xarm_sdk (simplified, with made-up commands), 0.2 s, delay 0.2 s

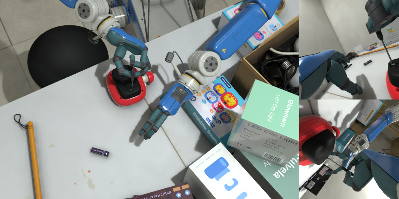R 528 -305 131, 96 -22 -16, 22 98 -1, 0, tips 16 36 107, 19 54 108, 7 45 63. L 634 -290 50, 21 -62 -76, -65 49 -58, 85, tips 15 3 124, 21 -97 125, 4 -97 125. Base. Camera 1125 -509 1289, -41 17 -90, 29 96 6
right.set_servo_cartesian([528.4, -305.0, 131.4, -177.0, 81.0, 170.5])
right.set_gripper_position(0)
right.move_thumb(15.8, 35.6, 107.4)
right.move_index(19.0, 53.7, 107.9)
right.move_middle(6.9, 45.3, 63.1)
left.set_servo_cartesian([634.0, -289.6, 50.1, -142.6, -17.6, -139.7])
left.set_gripper_position(750)
left.move_thumb(15.2, 3.1, 124.3)
left.move_index(21.1, -96.5, 125.4)
left.move_middle(4.2, -96.8, 125.2)
base.move(0.0, 0.0, 0.0)

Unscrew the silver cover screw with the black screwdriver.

right.set_servo_cartesian([529.7, -304.1, 129.4, -179.4, 80.7, 186.1])
right.move_thumb(19.8, 51.3, 99.0)
right.move_index(22.0, 39.6, 97.8)
right.move_middle(6.9, 44.8, 63.1)
left.set_servo_cartesian([634.6, -289.2, 49.7, -142.6, -17.6, -139.7])
